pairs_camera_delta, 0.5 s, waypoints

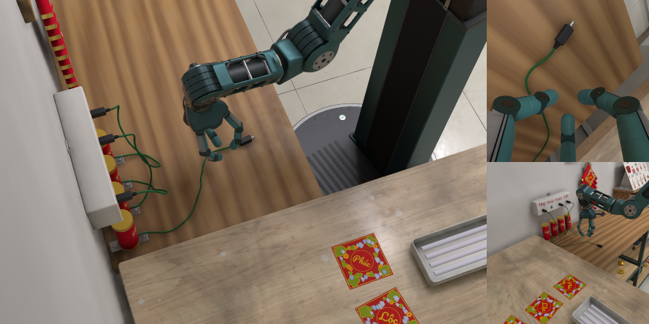R -47 -34 1602, 31 64 70, 53 49 -69, 30, tips 0 -23 153, 20 11 152, -20 12 152. Base. Camera 1479, 0 -47 -88

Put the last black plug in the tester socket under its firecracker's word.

position x=+22 y=-24 z=+56 rotation rx=+20.6 ry=+2.8 rz=-29.0 grip=+1 thumb thumb_x=+0 thumb_y=+0 thumb_z=+0 index index_x=+0 index_y=+0 index_z=+0 middle middle_x=+0 middle_y=-1 middle_z=+0 | base forward=+0 left=+0 turn_left=+0.0
